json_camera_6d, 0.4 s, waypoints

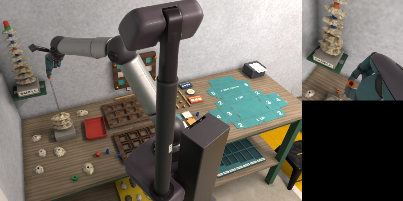R -492 -129 1303, -29 81 51, -37 -59 71, 4, tips 15 32 124, 16 57 125, 6 45 62, -10 42 56, -22 42 51. Base. Camera 1152, 1 -77 -64
{"arm": {"position": [-0.492, -0.129, 1.303], "rotation": [-0.879, -0.017, -0.476, -0.375, -0.592, 0.713], "gripper": 0.004, "thumb": [0.015, 0.032, 0.124], "index": [0.016, 0.057, 0.125], "middle": [0.006, 0.045, 0.062], "ring": [-0.010, 0.042, 0.056], "little": [-0.022, 0.042, 0.051]}, "base": [0.000, 0.000, 0.000]}

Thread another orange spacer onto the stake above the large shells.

{"arm": {"position": [-0.492, -0.129, 1.306], "rotation": [-0.879, -0.018, -0.477, -0.374, -0.595, 0.711], "gripper": 0.000, "thumb": [0.016, 0.045, 0.119], "index": [0.018, 0.044, 0.120], "middle": [0.006, 0.045, 0.062], "ring": [-0.010, 0.041, 0.057], "little": [-0.021, 0.041, 0.051]}, "base": [0.000, 0.000, 0.000]}
